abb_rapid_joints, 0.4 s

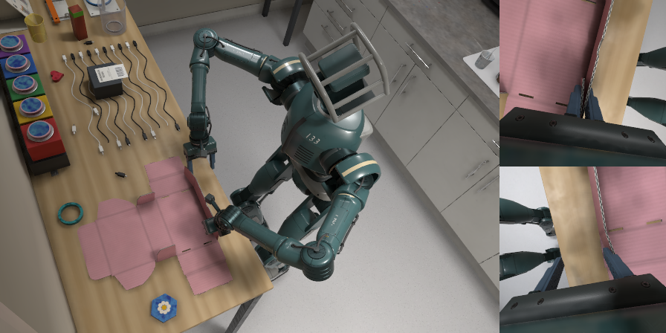R joints 93 52 -111 118 -88 55 -27, 385 -134 50, 0 34 -94, 100 0 0, 74. L joints 98 38 -118 107 -83 47 -26, 435 88 43, 4 -34 -94, -100 -2 -4, 9. Torso joints 416. Base. Camera 801 602 1415, -36 -42 -83, -89 43 17
T_ROB_R: MoveAbsJ [93.3,51.7,-111.0,118.1,-87.7,54.7,-27.3], vmax, fine, tool0;
T_ROB_R: g_MoveTo 73.9;
T_ROB_L: MoveAbsJ [98.4,37.6,-118.4,106.8,-82.8,46.8,-25.9], vmax, fine, tool0;
T_ROB_L: g_MoveTo 9.3;
Set_torso [416.2];
Set_base [0.0,0.0,0.0];

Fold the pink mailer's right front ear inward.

T_ROB_R: MoveAbsJ [90.9,41.8,-108.4,105.5,-83.2,55.8,-30.4], vmax, fine, tool0;
T_ROB_R: g_MoveTo 75.6;
T_ROB_L: MoveAbsJ [98.4,37.8,-118.3,107.1,-82.9,46.6,-26.0], vmax, fine, tool0;
T_ROB_L: g_MoveTo 0.0;
Set_torso [415.3];
Set_base [-0.1,0.1,0.0];
